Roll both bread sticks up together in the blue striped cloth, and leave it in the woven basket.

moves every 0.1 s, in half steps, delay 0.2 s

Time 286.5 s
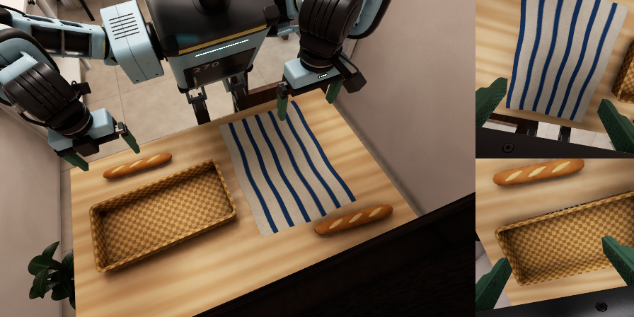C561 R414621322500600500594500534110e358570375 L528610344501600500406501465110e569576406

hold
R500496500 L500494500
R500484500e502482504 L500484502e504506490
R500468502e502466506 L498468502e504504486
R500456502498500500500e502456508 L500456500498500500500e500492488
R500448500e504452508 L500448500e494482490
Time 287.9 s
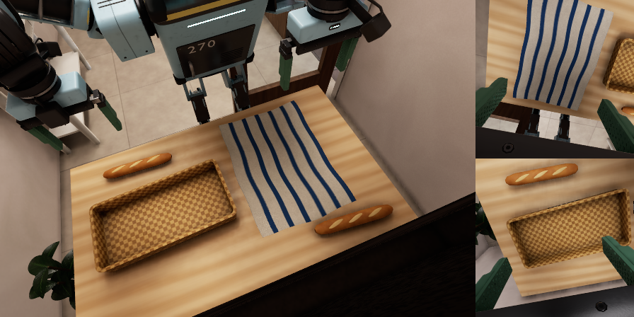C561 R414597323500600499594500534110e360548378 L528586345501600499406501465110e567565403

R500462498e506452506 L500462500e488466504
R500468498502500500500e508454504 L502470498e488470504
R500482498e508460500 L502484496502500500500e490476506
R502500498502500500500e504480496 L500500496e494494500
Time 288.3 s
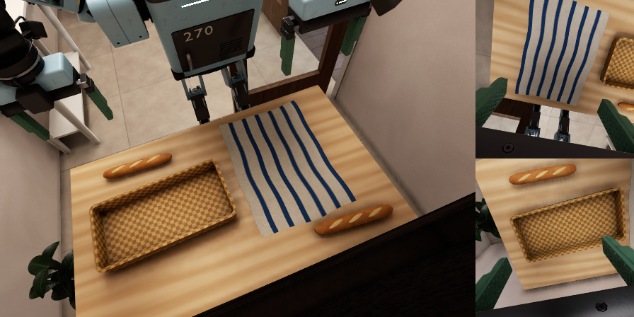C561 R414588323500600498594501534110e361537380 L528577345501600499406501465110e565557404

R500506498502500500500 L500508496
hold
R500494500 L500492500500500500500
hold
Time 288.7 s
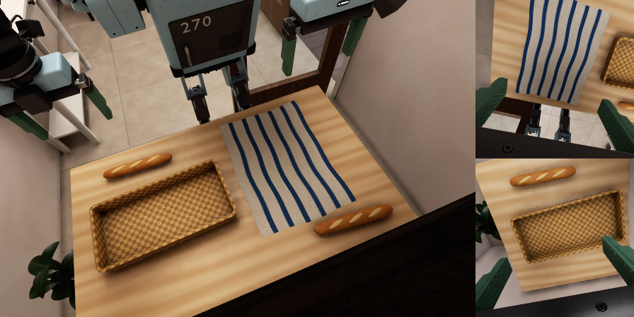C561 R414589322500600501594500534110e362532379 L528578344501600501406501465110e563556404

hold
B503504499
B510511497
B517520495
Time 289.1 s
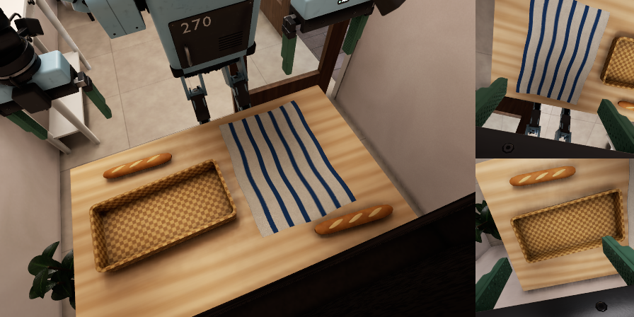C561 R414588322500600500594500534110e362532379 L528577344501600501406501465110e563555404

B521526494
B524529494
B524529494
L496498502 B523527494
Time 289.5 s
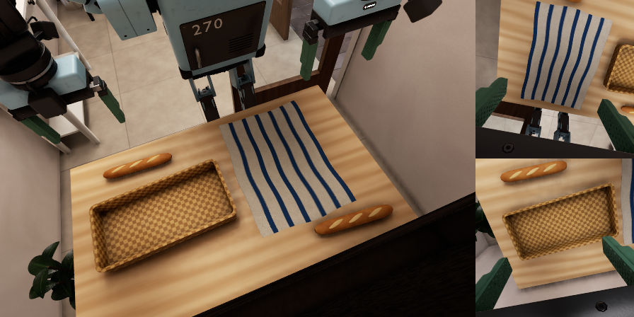C561 R423588319500600500594500533110e370532377 L538577339501600501406501466110e572555399

B518521495
B512513496
B505505498
hold
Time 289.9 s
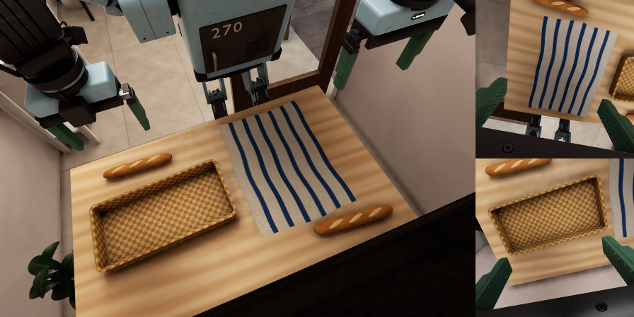C561 R435588315500600500595500531110e383532374 L550578333500600501405501468110e585555392

hold
hold
hold
hold
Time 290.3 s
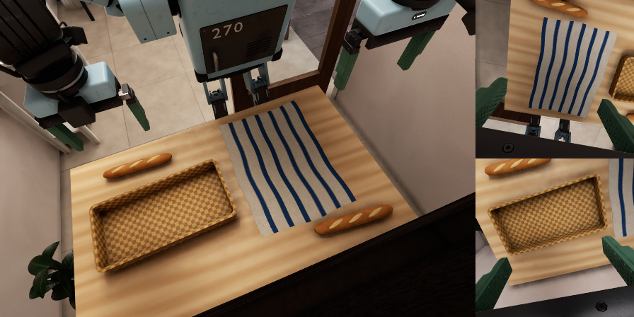C561 R434588315500600500595500531110e384532373 L548577333501600500405501468110e586555391

hold
hold
R490518510500488500496 L502522492498488500496e508500504
R484540518500476500491 L508546484498476502491e514506504
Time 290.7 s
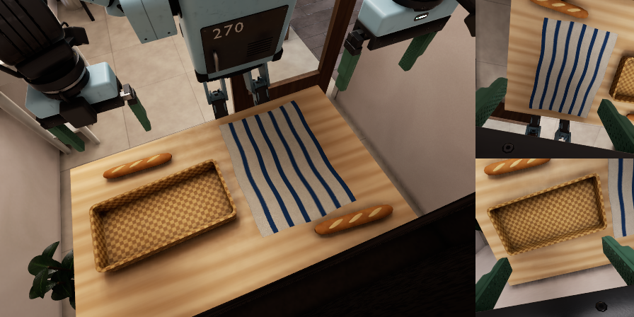C561 R434588315500600500595500531110e384532373 L549577333501600501405501468110e586555391

R477552523500468500500 L510560480498470502500e516504506
R473554525500464500496 L511562476496466502495e516508506
R471558529500464500500 L513566476496464502500
R473556527500464500495 L513566476496464502496
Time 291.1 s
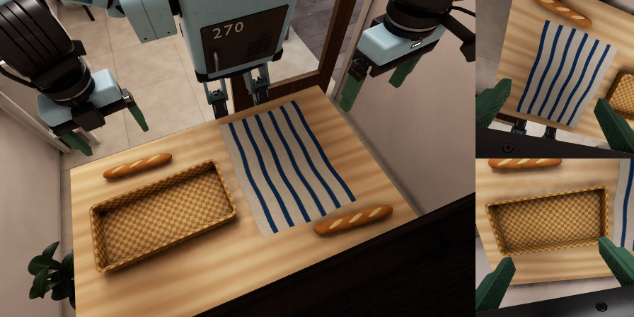C561 R430597319500600500587500548097e379536375 L551587329500600499413500451096e589556392

R475556527500464500500 L513566476498466502500
R473556527500466500495 L513566476496466502495
R473556527500466500500 L511566476496464502500
R473556527500464500495 L511566476496464502495
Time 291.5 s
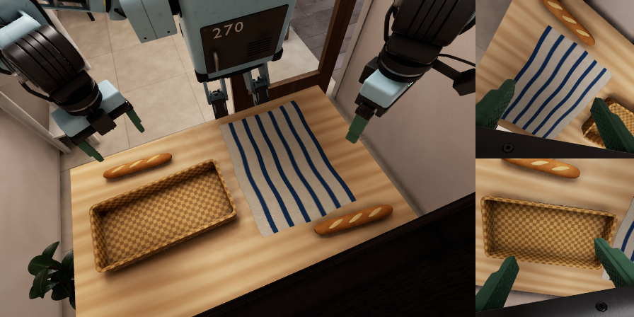C561 R425609325500600500571500571087e369546377 L554602324500600497429497430087e591562391

R473558527500464500500 L511568476496464502500
R473556527500464500495 L513566476496466502495
R471556527500464500500 L513566476496466502500
R471556527500464500495 L513566476496464502495
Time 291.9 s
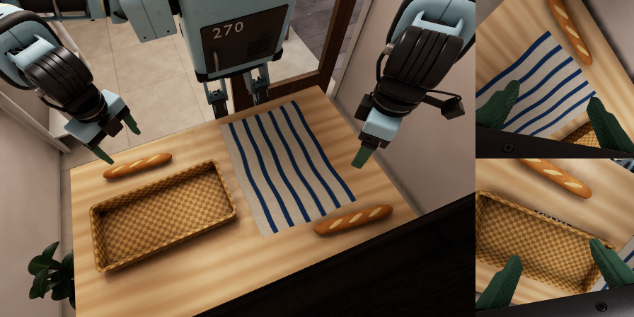C561 R419620330500600500552500585082e361558380 L556615319500600494448495415082e592569390

R471558527500464502500 L513566476496464502500
R473556525500466502496 L511566476496466502495
R475556525500466500500e491652534 L513566476496466502500
R475558527500464500495e501640542 L513566476496464502495
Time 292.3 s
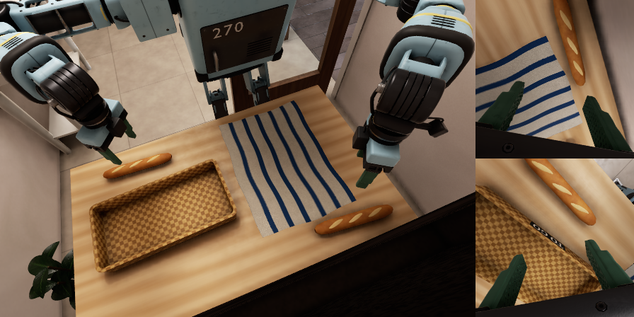C561 R413635337500600500523500597068e354578386 L559632313501600491476491403067e592577389

R473558529500464500500e501594550 L513566476496464502500
R471556527500464502496e497548550 L513564476496466502494
R473556527500466502500e495534552 L515570474496466502500
R477550523500468500497e499536550 L515568470496468502500
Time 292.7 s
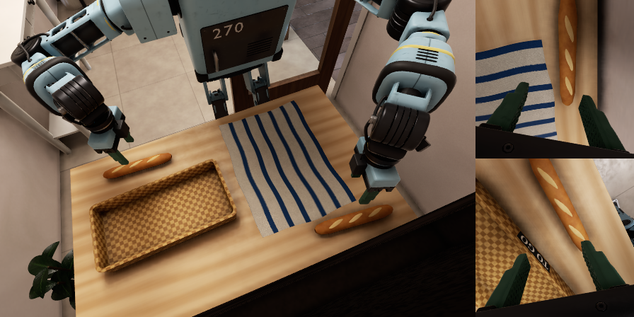C561 R407647343501600500496500600059e353606395 L561647308502599488503488401056e589584386

R480542520500474500500 L515560472498476500500
R486530514500480500500 L513542476498486500500
R492518510500488500500 L506522486498494500500
L502508496
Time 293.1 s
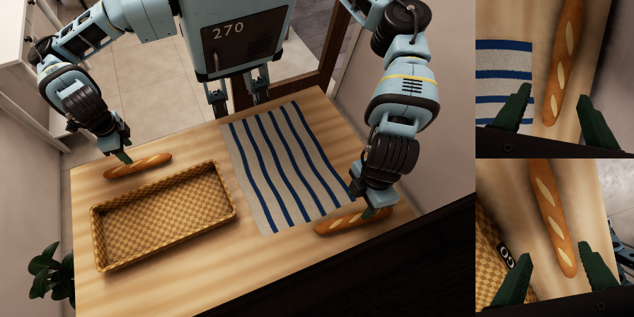C561 R402657348500600500475500597056e353613405 L564660302504599487524487404056e582593384

hold
hold
L500522492
L502546486500498500497
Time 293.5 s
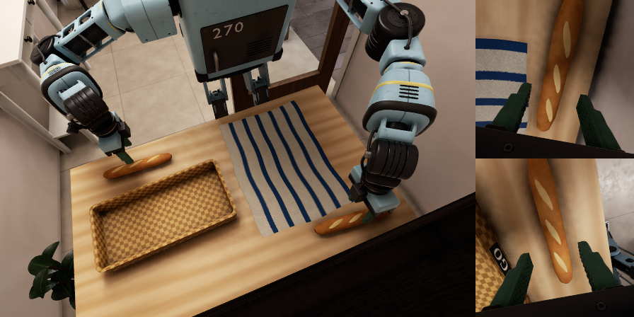C561 R401659349500600500471500596056e353615408 L565662301504599487525486404056e580594383

L500558486
L500552486498500500497
L500544490498500500500
L502532494500500500497
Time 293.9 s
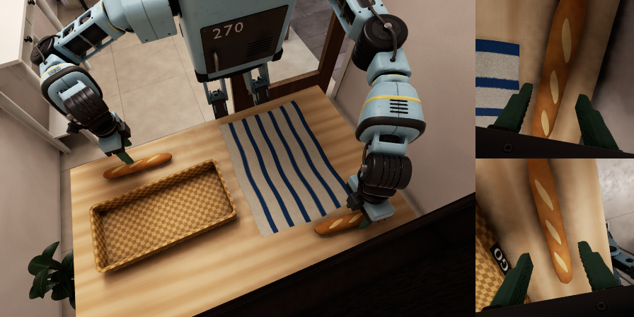C561 R401659349500600500471500596056e353615408 L565672299504599487526486404051e573599381

L502518496
hold
hold
L502498500498500500497
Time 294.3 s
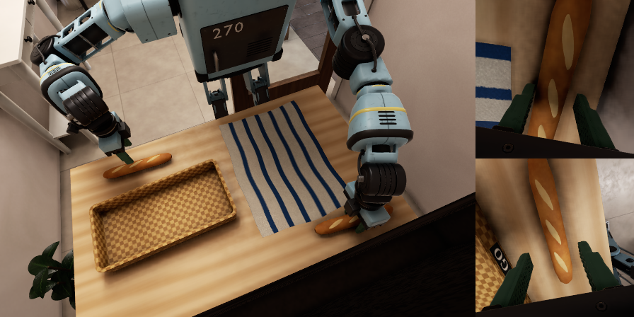C561 R401659349500600500471500596056e353615408 L566678298503599487526487404048e562604380

hold
L500500500500500500497
hold
L498500500500500500497
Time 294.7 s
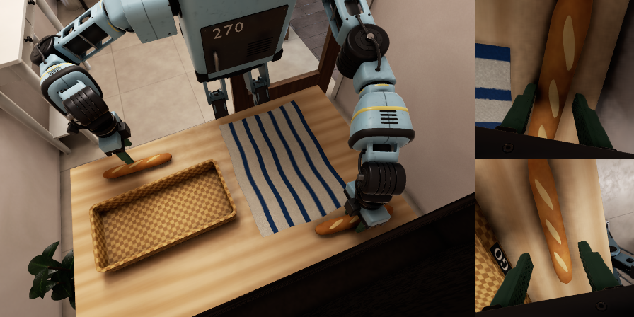C561 R401659349500600500471500596056e353615408 L566678298503599486526486404042e564604380

hold
L502500500500500500497
hold
L498500500500500500497
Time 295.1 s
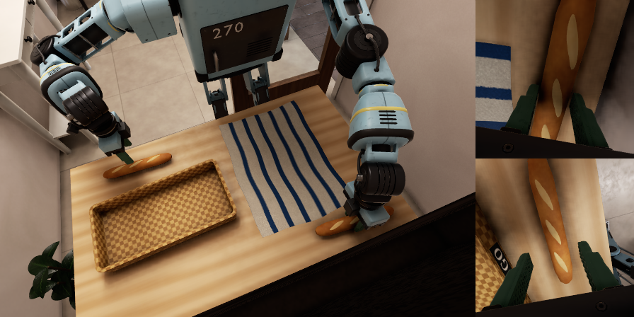C561 R401659349500600500471500596056e353615408 L566678298503599486526486404036e564604380

hold
hold
L502500500500500500497
hold
hold
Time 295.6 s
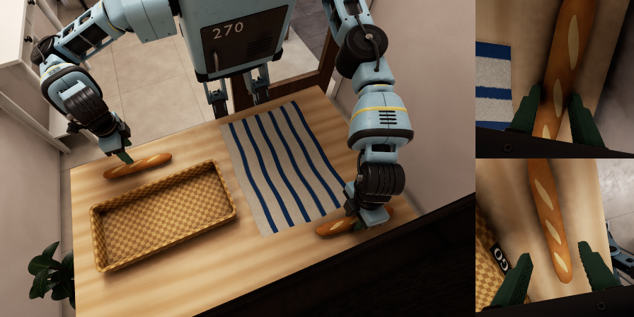C561 R401659349500600500471500596056e353615408 L565678298503599486526486404034e564604380

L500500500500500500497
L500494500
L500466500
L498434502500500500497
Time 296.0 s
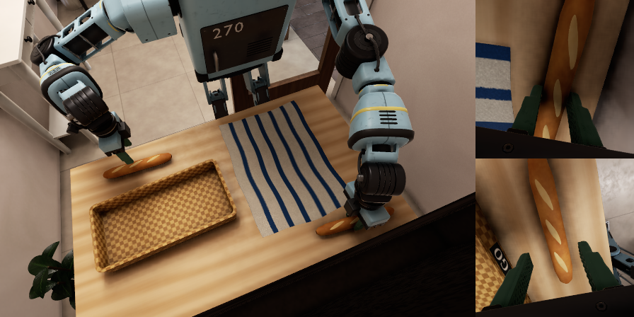C561 R401659349500600500471500596056e353615408 L566678298503599486526486404031e564604380

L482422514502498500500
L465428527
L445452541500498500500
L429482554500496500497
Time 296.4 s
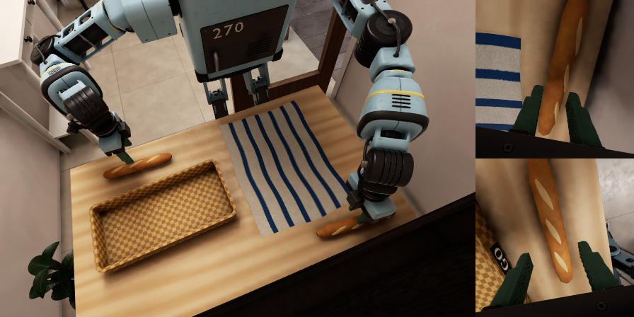C561 R401659349500600500471500596056e353615408 L563664300504599487526486405027e574597381

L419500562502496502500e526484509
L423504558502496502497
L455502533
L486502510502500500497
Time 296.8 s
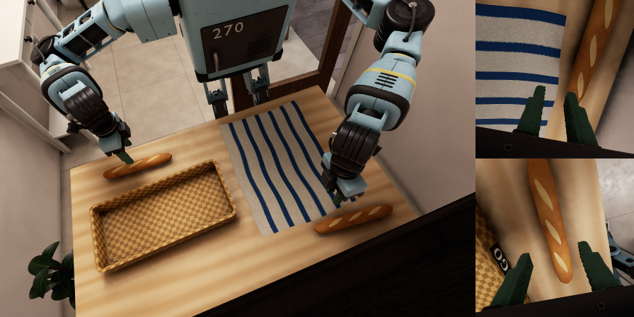C561 R401659349500600500471500596056e353615408 L548660311504599486529486405021e583591384

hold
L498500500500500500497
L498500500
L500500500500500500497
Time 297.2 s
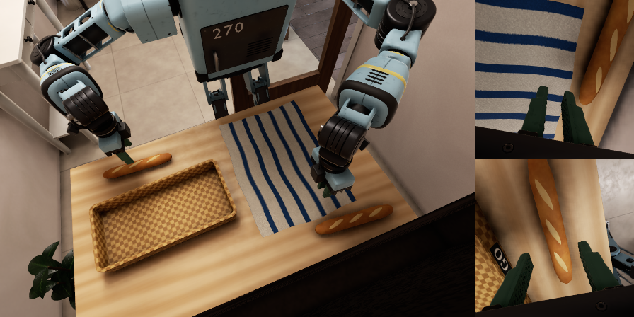C561 R401659349500600500471500596056e353615408 L544660314505599487530486406015e583590384

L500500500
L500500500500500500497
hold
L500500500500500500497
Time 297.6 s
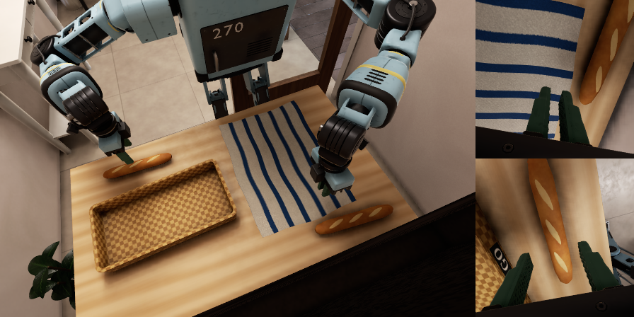C561 R401659349500600500471500596056e353615408 L544660314505599487530486406009e583590384

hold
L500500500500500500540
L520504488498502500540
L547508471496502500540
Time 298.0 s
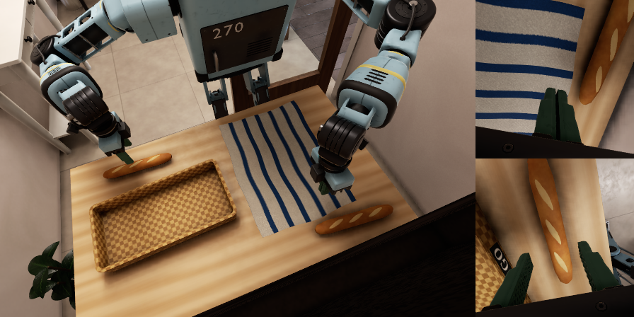C561 R401659349500600500471500596056e353615408 L544660314505599487530486406001e583590384

L571512456496502498538
L579514450494504498500
L569512456494504500500
L551510469496504500500
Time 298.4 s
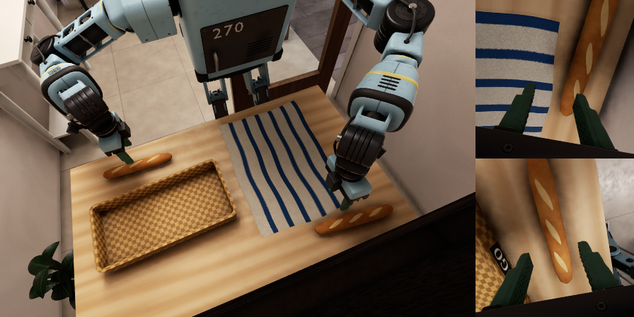C561 R401659349500600500471500596056e353615408 L555662307505599484528484405054e584592384

L528506483
L510500494498500498500
L502498498
hold
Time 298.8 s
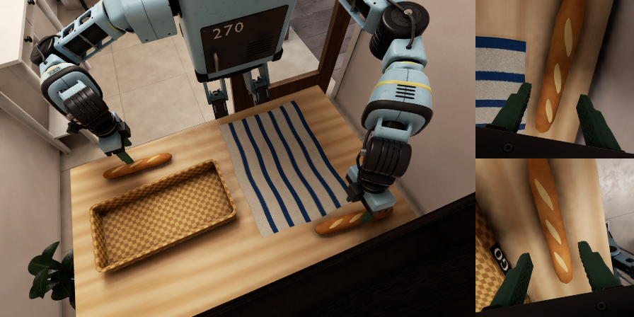C561 R401659349500600500471500596056e353615408 L565664301505598482526482405056e582595384

hold
L502516496
L506538492500500500497
L506554490
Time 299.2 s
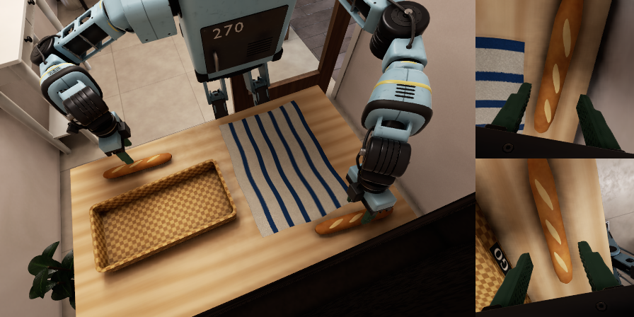C561 R401659349500600500471500596056e353615408 L565664301505598482526481405056e582594384

L504554488500502500497
L504546490
L502536492498500500497
L502522494
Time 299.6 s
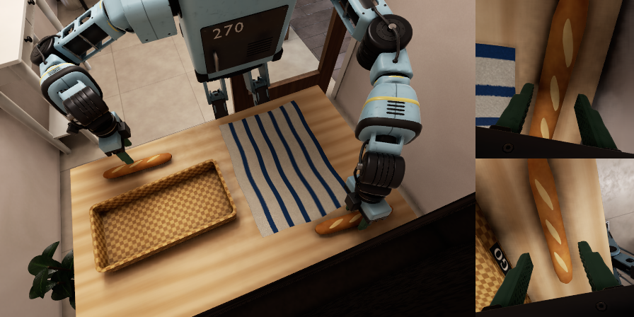C561 R401659349500600500471500596056e353615408 L566675299505598482525481405051e576601383

hold
L500500500
L500500500500500500497
L500500500
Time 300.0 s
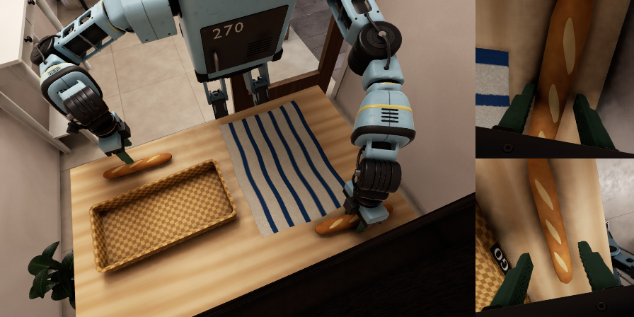C561 R401659349500600500471500596056e353615408 L566679298505598481525481405048e572604382

L498500500500500500497
hold
L502500500500500500497
hold
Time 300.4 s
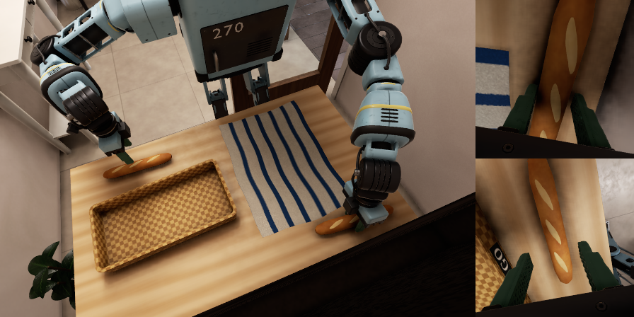C561 R401659349500600500471500596056e353615408 L566679298505598481526481405042e572604382

L500500500500500500497
hold
L500500500500500500497
hold
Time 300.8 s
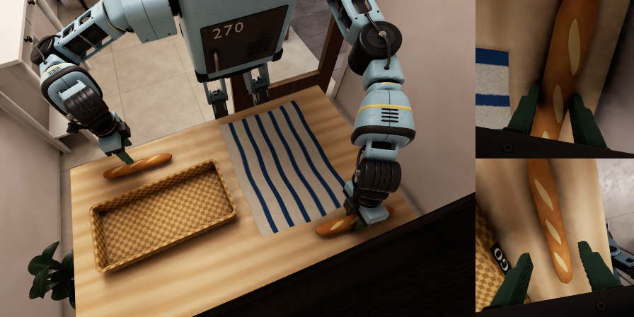C561 R401659349500600500471500596056e353615408 L567679298505598481526481405036e572604382

hold
L500500500500500500497
hold
hold
L500464500500500500497
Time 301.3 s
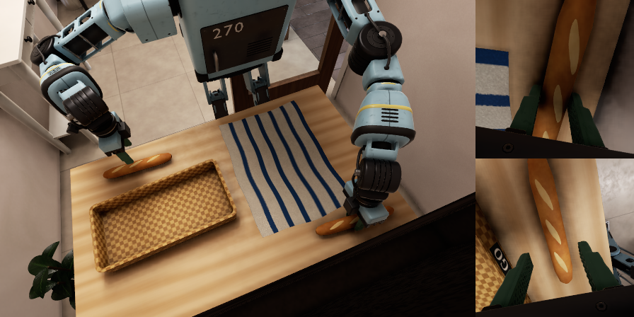C561 R401659349500600500471500596056e353615408 L566679298505598481525481405033e572604382

L496428502
L484410512500498500500
L465420527502498500497
L441448543502498500500
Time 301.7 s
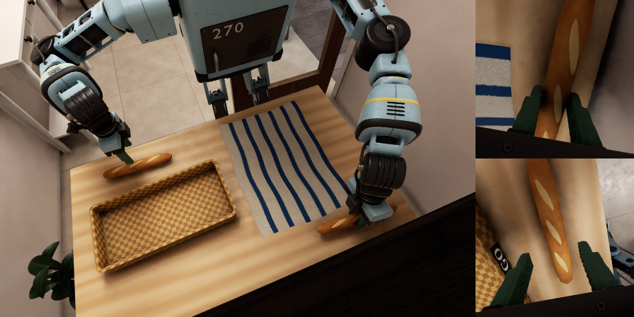C561 R401659349500600500471500596056e353615408 L566671298505598481525480405030e576599382

L421480556502496500500
L414500564502496500500
L412504564500496502500
L412506564500494502497
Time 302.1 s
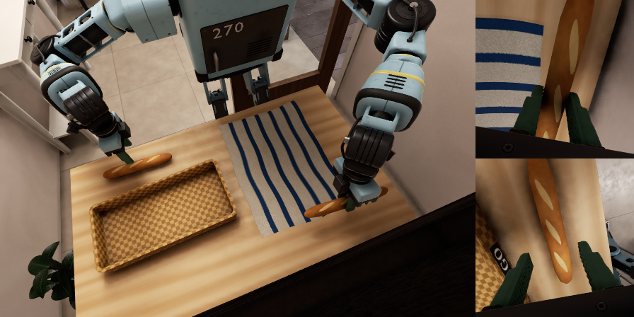C561 R401659349500600500471500596056e353615408 L554659307506598482527481406029e585591385

L413508562502496500500
L417522558502496500500
L429540552502496500500
L457558531e478526493
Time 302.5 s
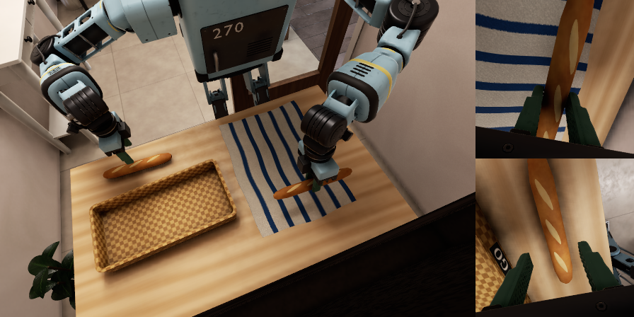C561 R401659349500600500471500596056e353615408 L535660320506598481531480407027e584590384

L486568510e484530498
L500562500
L502546500
L500524500
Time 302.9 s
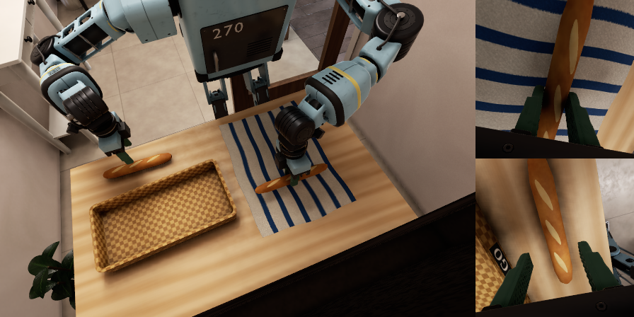C561 R401659349500600500471500596056e353615408 L525672327507598482532481407027e579596383

hold
L498502500
hold
R500502500 L500502500500500500520
